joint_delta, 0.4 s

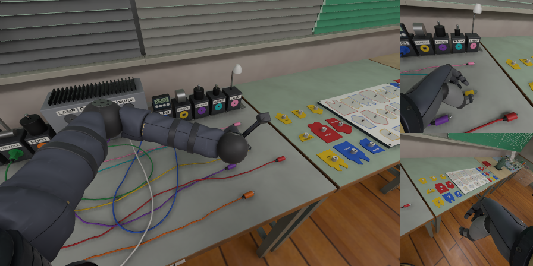R joints 87 86 -46 119 -92 93 -123, 430 -382 1090, 8 24 -97, 94 -34 -1, 13, tips 15 27 125, 15 67 126, 7 43 74, -10 40 66, -22 39 60. L joints 81 27 -96 110 -154 84 -31, 591 32 847, 45 -45 -77, -71 -71 0, 13, tips 15 -27 124, 15 -67 126, 6 -44 74, -10 -40 66, -22 -39 59. Torso joints 578. Base. Head 20 43. Camera 128 28 1295, 69 25 -68, 34 -94 0

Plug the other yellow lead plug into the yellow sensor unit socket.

R500500500500500500500499t500501499i500499500m500500500r500500500l500500500 L497500498498496496501499t500500500i500500500m500500500r500500500l501500499 B500500500
